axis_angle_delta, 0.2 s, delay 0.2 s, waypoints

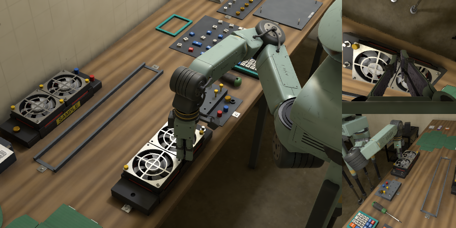R 495 100 80, 0 0 -100, -42 91 0, 7. Base. Camera 20 813 1025, 43 -59 -68, -80 -60 1

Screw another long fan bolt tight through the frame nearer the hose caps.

position: 0.1 0.5 0.0; rotation: 0.00 0.00 -1.00 49.5; gripper: 0.0
base: 0.0 0.0 0.0
